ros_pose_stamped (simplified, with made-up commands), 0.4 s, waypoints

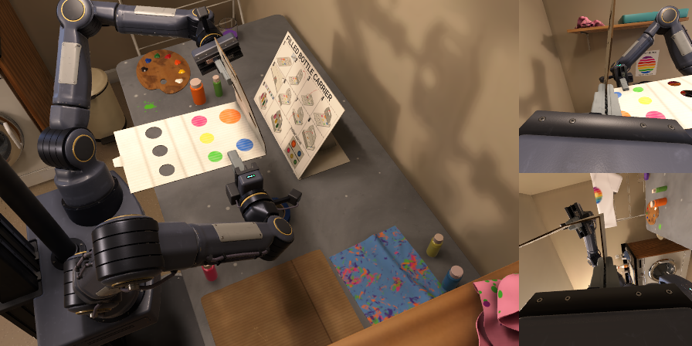R 428 -74 455, 0 100 0, -11 0 -99, 1. L 488 82 539, 0 -100 0, -98 0 -17, 1. Base. Camera 298 -717 1250, 17 58 -80, 93 -37 -8
right_pose: {position: {x: 0.4275, y: -0.0744, z: 0.4550}, orientation: {x: -0.706, y: 0.039, z: 0.039, w: 0.706}}
right_gripper: {position: 0.0010}
left_pose: {position: {x: 0.4877, y: 0.0818, z: 0.5392}, orientation: {x: 0.455, y: -0.542, z: 0.542, w: 0.453}}
left_gripper: {position: 0.0014}
base: {forward: 0.0000, left: 0.0000, turn_left: 0.000}

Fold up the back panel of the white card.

right_pose: {position: {x: 0.4308, y: -0.0740, z: 0.4553}, orientation: {x: -0.702, y: 0.094, z: 0.091, w: 0.700}}
right_gripper: {position: 0.0000}
left_pose: {position: {x: 0.4738, y: 0.0817, z: 0.5180}, orientation: {x: 0.313, y: -0.636, z: 0.630, w: 0.317}}
left_gripper: {position: 0.0000}
